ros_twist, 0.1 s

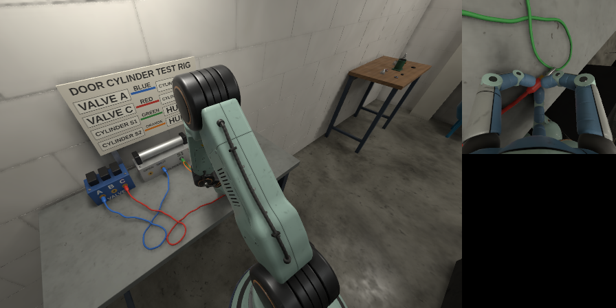R 313 -286 8, -17 -55 -82, -94 -16 30, 12, tips 0 -15 132, 11 6 130, -13 8 132. Base. Camera 19 143 704, 44 -59 -68, -80 -59 0

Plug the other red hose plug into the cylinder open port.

twist: {linear: {x: -0.001, y: 0.001, z: 0.010}, angular: {x: 0.00, y: 0.00, z: 0.00}}
gripper: {position: 0.000}
thumb: {thumb_x: 0.000, thumb_y: 0.000, thumb_z: 0.000}
index: {index_x: 0.000, index_y: 0.000, index_z: 0.000}
middle: {middle_x: 0.000, middle_y: 0.000, middle_z: 0.000}
cmd_vel: {linear: {x: 0.000, y: 0.000}, angular: {z: 0.00}}
